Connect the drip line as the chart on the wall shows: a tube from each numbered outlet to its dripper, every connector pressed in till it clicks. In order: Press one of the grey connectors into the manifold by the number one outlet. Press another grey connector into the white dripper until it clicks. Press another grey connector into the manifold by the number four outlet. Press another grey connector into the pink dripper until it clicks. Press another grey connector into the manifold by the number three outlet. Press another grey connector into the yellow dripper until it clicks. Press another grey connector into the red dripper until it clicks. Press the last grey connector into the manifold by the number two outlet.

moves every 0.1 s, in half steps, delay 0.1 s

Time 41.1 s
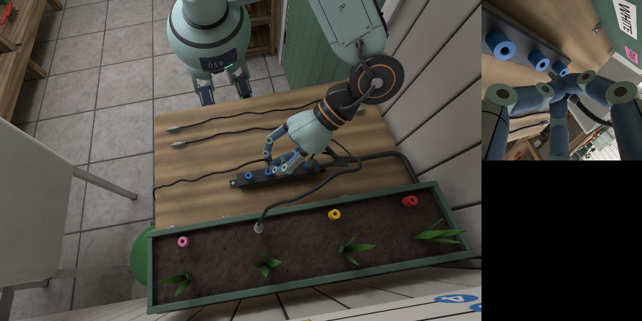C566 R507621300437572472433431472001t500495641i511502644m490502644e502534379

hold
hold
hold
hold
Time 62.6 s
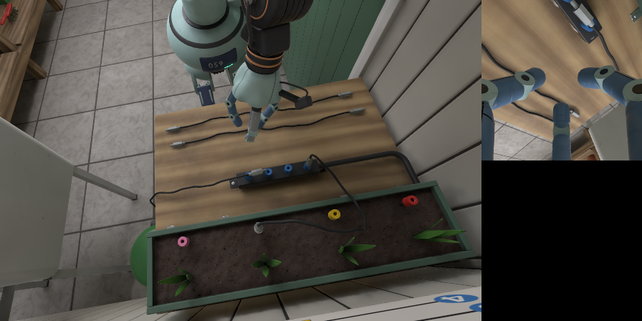C566 R494608317487597480413479455036t500474647i522513646m477513647e475506401

R463516466507492426500
R468522461506494424500
R474526457506494424500
R481530460505494430500
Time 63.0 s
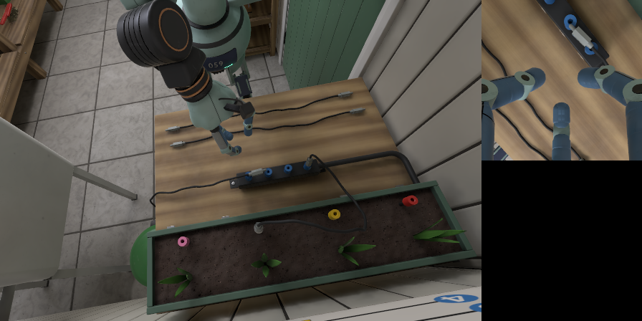C566 R487611311541590487418530451036t500474647i523513646m477513647e465509393

R487532463504494440500
R495530468503496459500
R500528472502498476500
R502520485
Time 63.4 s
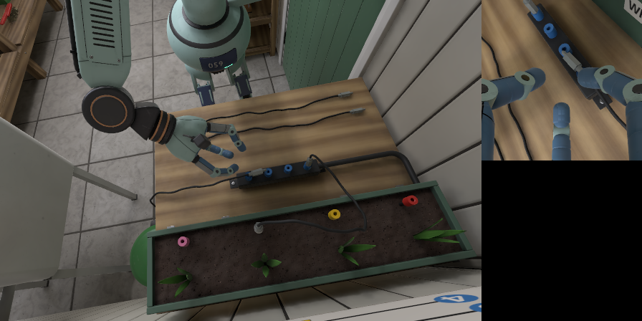C566 R485616303575565492440563450036t500474647i523513646m477513647e454524376

hold
R500502500
hold
Rt500502500i499500500m501499500
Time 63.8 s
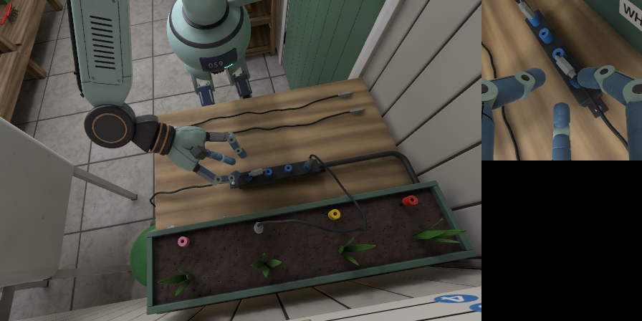C566 R485619301578562492443565450036t500474647i523513646m477513647e453527372

R504504500t500503499i497498499m504498499
R512512500t500507498i492495497m509495497
R520520498501500497500t500503499i497498499m504498499
R524524497t500499501i501501501m499501501
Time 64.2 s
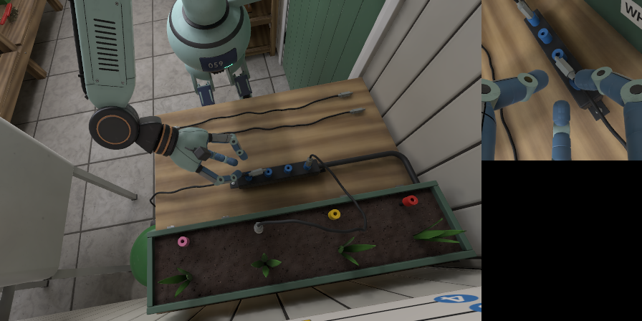C566 R487621301578562492443565450026t500479645i518510645m482510645e454528372

R524524497
R524524497
R521520499m498501500
R518518499
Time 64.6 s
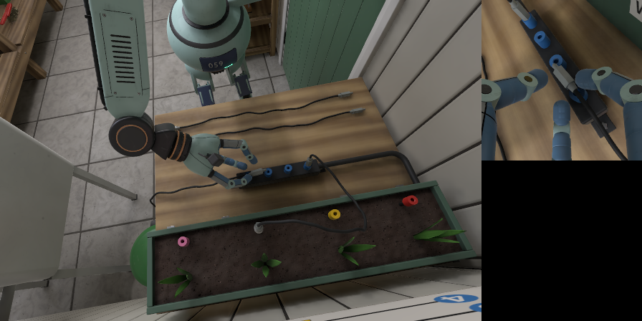C566 R492625300579561493444566450030t500477647i520512646m480511647e455531370

R515514498
R511510498
R507508500
R505506501
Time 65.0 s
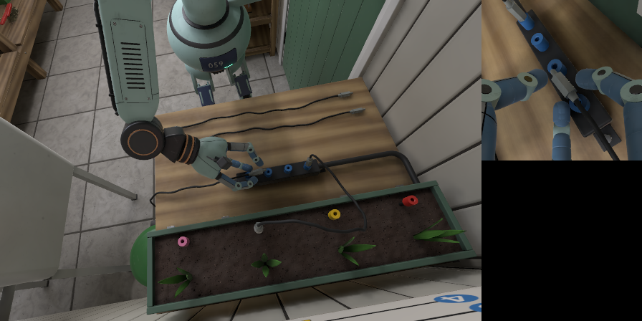C566 R495629300579561493444566450031t500476647i521512646m479512646e457533368

hold
R502500499
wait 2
Rt500502500i499500500m501500500
Rt500512500i490494500m510494500
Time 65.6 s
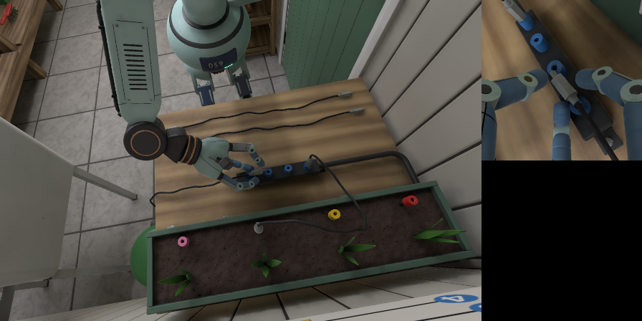C566 R496629300579561493444566450032t500476647i521512646m479512646e457533368

Rt500512500
Rt500506500i491494500m510494500
Rt500504500i498499500m502499500
Rt500505497i493497496m507497496
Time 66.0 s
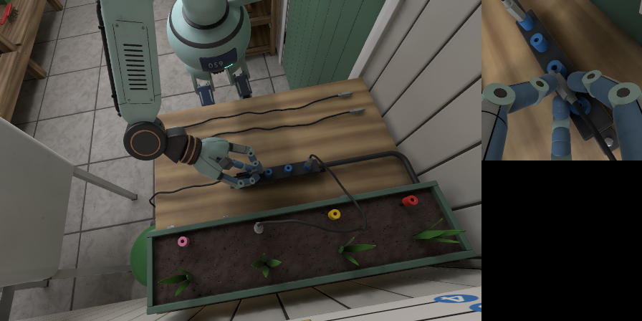C566 R496629300579561493444566450013t500487647i514507648m486507648e457533368

Rt500510494i486493491m514493491
Rt500508495i488494492m513494492
Rt500509495i485493491m515493491
Rt500514492i479490486m522489485
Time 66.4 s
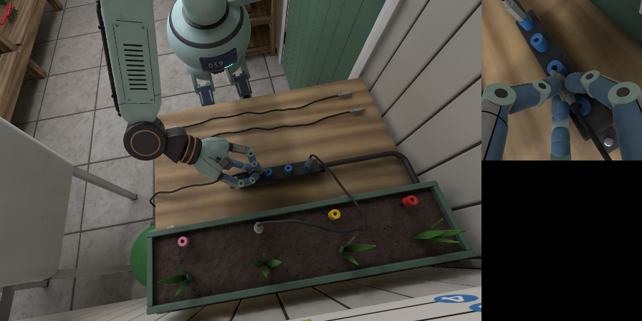C566 R496629300579561493444566450009t500491645i513505646m487506646e457533368

Rt500516490i475488483m525488482
Rt500516490i474488482
Rt500512493i477489485m520494488
Rt500509495i481491488m516496491
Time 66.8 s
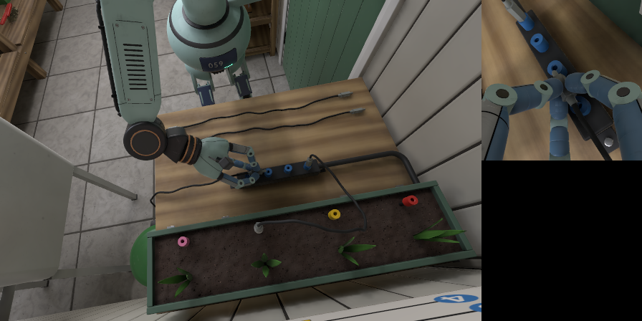C566 R496629300579561493444566450005t500493644i512505645m489503644e457533368

Ri480491488m517496491
hold
Rm517497491
hold
hold
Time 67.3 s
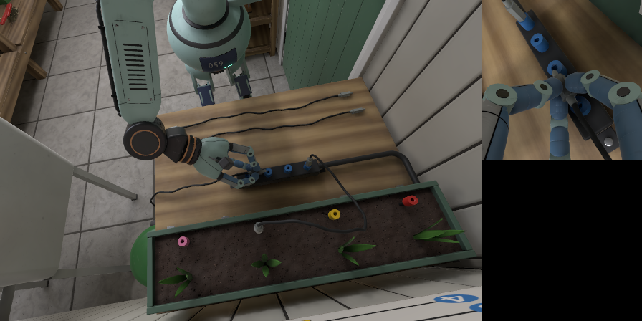C566 R496629300579561493444566450006t500492644i512505645m489503645e457533368

hold
hold
Rt500510494i479490487m519497490
Rt500511494i478490486m520497489
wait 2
R500498500
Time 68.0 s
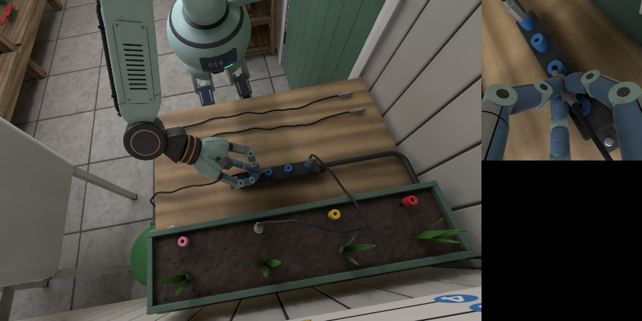C566 R496629300579561493444566450006t500492644i512505645m489504645e457533368

R500496500
R502494499
R503494501
Ri477489485m521497489
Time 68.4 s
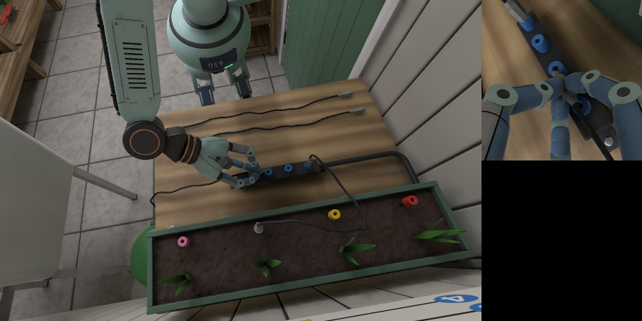C566 R496628300579561493444566450005t500493644i513505645m489504645e457532368

R500498500
hold
hold
hold
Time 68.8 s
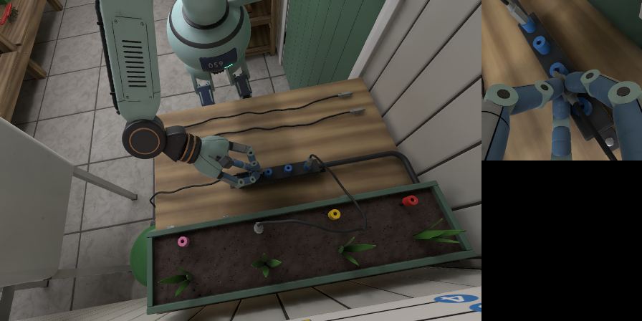C566 R496628300579561493444566450005t500493644i513505645m490506645e457532369

Rt501509494i475491484m520494488
hold
hold
R505490501499498503500
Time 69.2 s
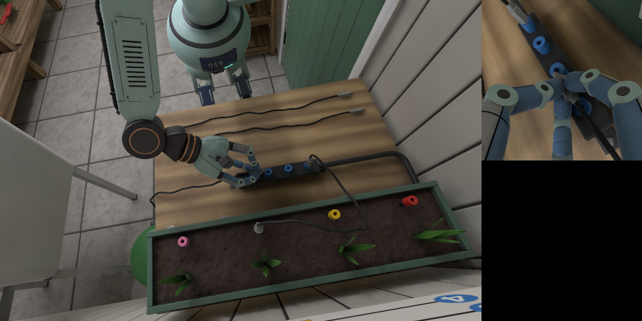C566 R496628300579561493444566450005t500494643i513504645m490507645e457532369

R511482503495496508500t501508496i474493484m520493488
R511482503491494517500
R511484503488492526500
R511482503482490536500t501509494i473492482m521491486
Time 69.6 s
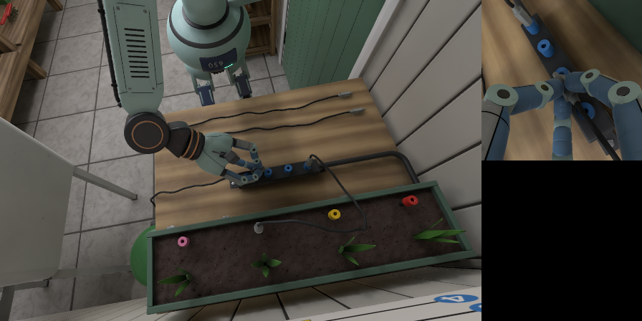C566 R497625300575566492442561446005t500494643i513504645m490507645e459529371

R514482503479488543500t501511493i470490479m524489483
R515482505480488545500t501513491i468489476m527488480
R514484503480488545500t501514491i467488475m528487479
R512486505478488546500t501514492
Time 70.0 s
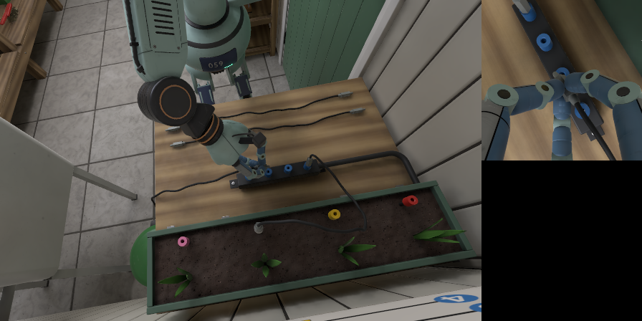C566 R500622301554583487433533434005t500494643i512505645m490506645e466520380

R513486506477488544500t501513492i467489475
R514486508479488543500t501513492
R515488505480488545500t501513492i467489476
R515490505478488546500t501513492m528487478
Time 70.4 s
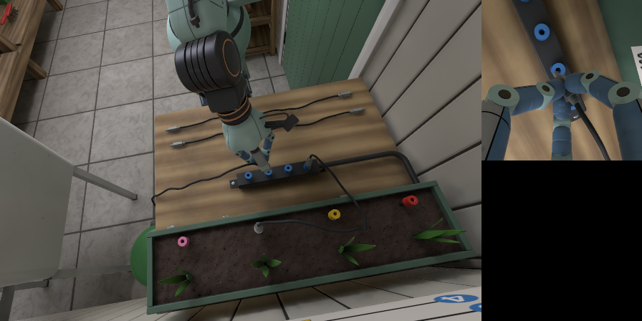C566 R501619302527593476434499425004t500495643i512505645m490506645e473513389

R516492507478488546500t501512492
R517498506478488546500t501512492i468489476m529488478
R516506504479488543500t501512492
R510512501481490539500t501512493
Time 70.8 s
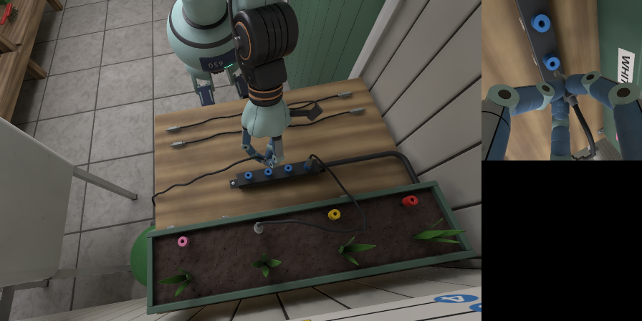C566 R504617303499592461447466422004t500495643i511506645m489504645e479511394

R503514498485492530500t501509495i471489479m528492481
R501520497489494521500t501506497i474491483m524495485
R498522497494498510500t501504497i475490483m523496486
R498514497498500504500t501505497i474490482
